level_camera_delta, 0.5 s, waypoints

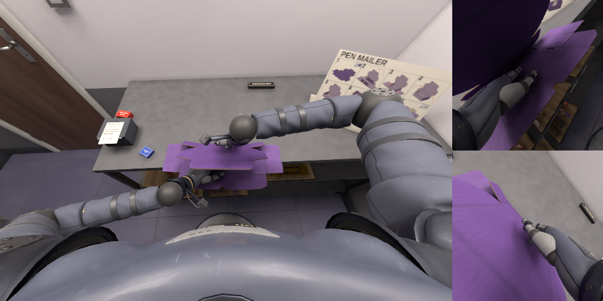R 20 529 280, 7 95 -29, -22 30 93, 0, tips 65 96 79, 23 80 105, 5 97 116, -13 79 106, -32 69 91. L -74 636 221, 20 97 12, -44 20 -88, 49, tips 68 -88 86, 34 -145 94, 6 -157 97, -23 -148 93, -49 -124 82. Base. Head -3 60. Camera 1404, 0 87 50, 100 0 0

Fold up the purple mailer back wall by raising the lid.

R499386459484500496500t500500500i500501500m500487495r500500500l500500500 L498507498495500501499t500500500i500499499m500502503r500511512l500501501 B500500500 E500500
